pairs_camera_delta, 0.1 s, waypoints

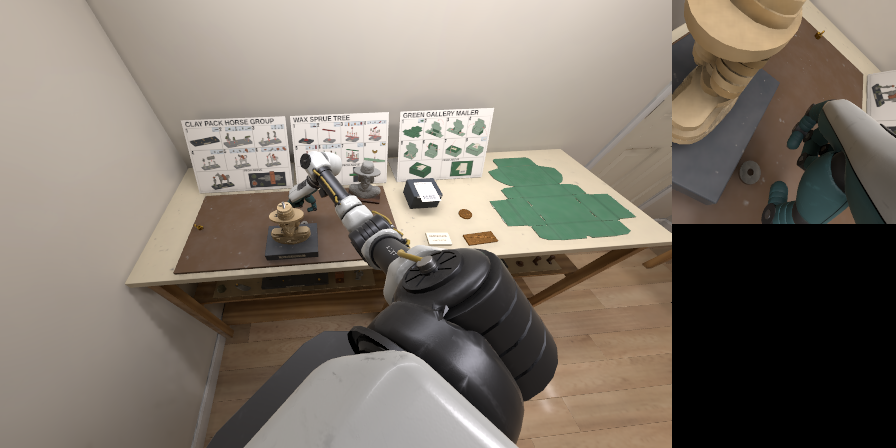R -127 -44 848, 1 64 76, -100 8 -5, 22, tips 16 21 106, 17 72 107, 6 43 73, -10 40 65, -21 39 59. Base. Head -45 50. Camera 694, 0 -64 -77

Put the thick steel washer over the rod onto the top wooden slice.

position x=+1 y=+9 z=+12 rotation rx=+0.4 ry=+0.4 rz=+0.6 grip=+2 thumb thumb_x=+1 thumb_y=-1 thumb_z=+0 index index_x=+0 index_y=+2 index_z=+1 middle middle_x=+0 middle_y=+0 middle_z=+1 ring ring_x=+0 ring_y=+0 ring_z=+1 little little_x=+0 little_y=+0 little_z=+1 | base forward=+0 left=+1 turn_left=+0.0 | head pan=+1.0 tilt=+0.1
